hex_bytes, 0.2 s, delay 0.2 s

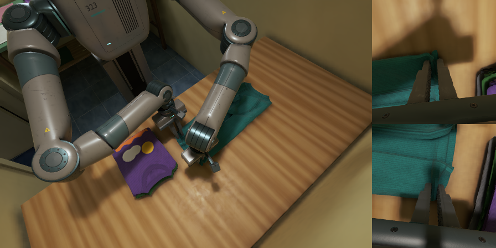R -113 722 344, 11 98 -14, -78 0 -62, 12. L -26 723 230, -6 100 8, -79 0 -62, 13. Base. Camera 1540, -10 87 48, 99 11 0

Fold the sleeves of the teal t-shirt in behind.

8007F18007F68077FBF278017F47FE80B7FB800F5F800800800
